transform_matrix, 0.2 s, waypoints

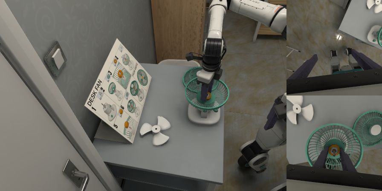R 370 -285 136, 1 0 -100, -80 -60 0, 42. L 360 94 326, 0 0 -100, 0 -100 0, 128. Base. Camera 754 259 926, -13 -63 -76, -94 33 -12
right matrix: 0.603 -0.798 0.007 0.370 -0.798 -0.603 -0.001 -0.285 0.006 -0.005 -1.000 0.136; gripper: 0.042
left matrix: 1.000 -0.001 0.000 0.360 -0.001 -1.000 -0.002 0.094 0.000 0.002 -1.000 0.326; gripper: 0.128
base: 0.000 0.000 0.000

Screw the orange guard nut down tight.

right matrix: 0.463 -0.886 0.000 0.369 -0.886 -0.463 0.003 -0.284 -0.002 -0.001 -1.000 0.131; gripper: 0.032
left matrix: 1.000 -0.001 0.000 0.361 -0.001 -1.000 -0.001 0.094 0.000 0.001 -1.000 0.326
